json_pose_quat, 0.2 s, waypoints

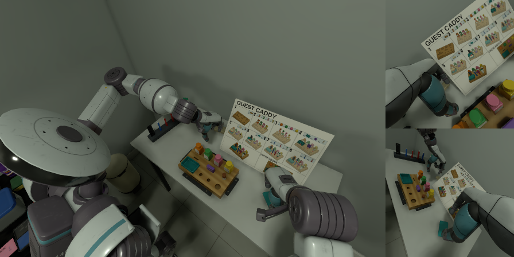R 497 -456 1036, -1 0 -100, 83 56 -1, 32, tips 22 21 153, 21 95 155, 9 54 93. L 665 -105 945, 1 -2 -100, -98 22 -1, 43, tips 21 -15 153, 21 -101 155, 9 -55 92. Camera 221 -454 1634, 45 50 -74, 63 -76 -13
{"right": {"position": [0.497, -0.456, 1.036], "rotation": [0.002, -0.467, -0.884, 0.002], "gripper": 0.032, "thumb": [0.022, 0.021, 0.153], "index": [0.021, 0.095, 0.155], "middle": [0.009, 0.054, 0.093]}, "left": {"position": [0.665, -0.105, 0.945], "rotation": [0.004, 0.626, -0.780, 0.010], "gripper": 0.043, "thumb": [0.021, -0.015, 0.153], "index": [0.021, -0.101, 0.155], "middle": [0.009, -0.055, 0.092]}}

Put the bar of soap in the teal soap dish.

{"right": {"position": [0.497, -0.456, 1.035], "gripper": 0.033, "middle": [0.009, 0.054, 0.092]}, "left": {"position": [0.717, -0.074, 0.913], "rotation": [0.000, 0.694, -0.720, 0.006], "thumb": [0.021, -0.014, 0.153], "index": [0.021, -0.102, 0.155]}}
